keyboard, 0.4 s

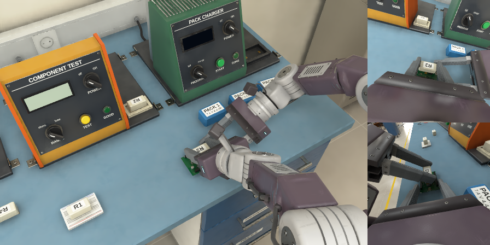R 73 775 521, -74 52 -44, -51 0 86, 59. L 40 746 511, -39 66 64, 86 0 51, 49. Camera 793, 0 78 62, 100 0 0

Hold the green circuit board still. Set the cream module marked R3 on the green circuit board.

R> x10 L> d2 f11 i2 j2 x10
